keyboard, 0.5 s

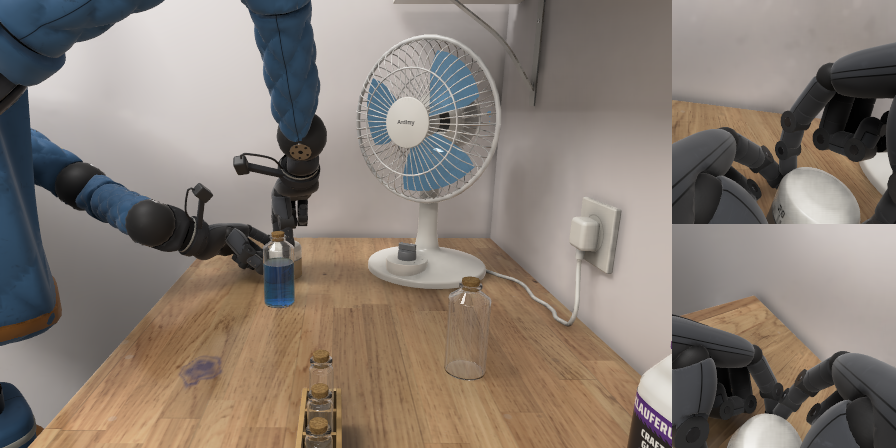R -87 241 820, -1 100 3, -19 -3 98, 38, tips 17 8 124, 26 79 125, 6 45 63, -14 43 56. L -106 279 821, 82 57 -7, -9 1 -100, 37, tips 16 -9 124, 26 -79 125, 6 -45 64, -14 -42 56. Camera 1210, 0 24 97, 100 0 0

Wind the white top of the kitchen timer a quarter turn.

R> e8 x15 L> x15
